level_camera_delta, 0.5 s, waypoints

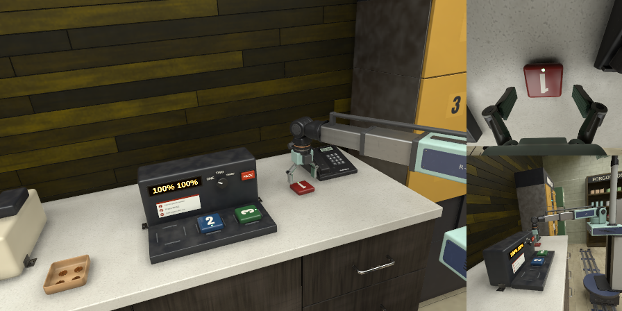R 228 613 1133, 0 100 0, 94 0 34, 96. Base. Camera 660, -3 39 92, 100 9 0

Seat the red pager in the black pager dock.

R499532500
